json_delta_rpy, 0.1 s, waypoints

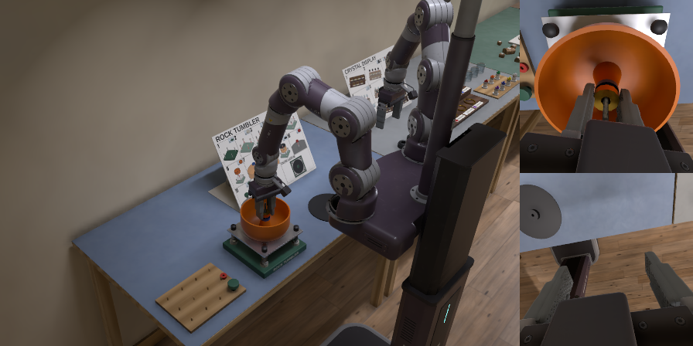R 282 -343 307, -1 0 -100, 0 -100 0, 94. L 356 210 161, -1 0 -100, -24 -97 0, 31. Base. Camera -537 1153 1219, 57 -59 -57, -72 -70 0

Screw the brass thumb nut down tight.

{"right": {"position": {"x": 0.3, "y": -0.2, "z": -0.1}, "rotation": {"roll": -0.3, "pitch": -0.5, "yaw": 0.0}}, "left": {"position": {"x": 0.7, "y": -0.3, "z": 0.2}, "rotation": {"roll": -0.6, "pitch": -0.1, "yaw": -50.9}, "grip": 0.22}, "base": {"forward": 0.0, "left": -0.1, "turn_left": 0.0}}
